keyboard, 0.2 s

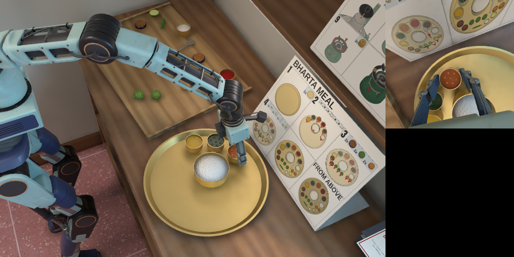R 132 1114 781, 15 99 7, 33 2 -94, 61. Base. Camera 1151, -1 79 62, 100 1 0

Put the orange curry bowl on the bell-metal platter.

> s1 z10
